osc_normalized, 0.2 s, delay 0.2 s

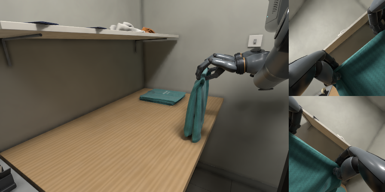R 354 -97 1112, 70 1 -72, 72 -1 70, 2, tips 18 41 122, 25 60 125, 6 60 126, -13 53 121. L 353 98 1106, 69 1 -73, -73 0 -69, 3, tips 17 -39 122, 25 -59 125, 6 -59 125, -13 -54 122. Base. Camera 255 826 1251, 45 -84 -31, -89 -46 -3

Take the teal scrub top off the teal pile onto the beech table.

[0.122, -0.003, -0.075, -0.005, 0.121, 0.001, 0.99, 0.000, 0.000, 0.000, 0.000, 0.000, 0.000, 0.000, 0.000, 0.000, 0.000, 0.000, 0.000, 0.123, 0.005, -0.081, -0.002, 0.123, 0.001, 1.00, 0.000, 0.000, 0.000, 0.000, 0.000, 0.000, 0.000, 0.000, 0.000, 0.000, 0.000, 0.000, 0.000, 0.000, 0.000]
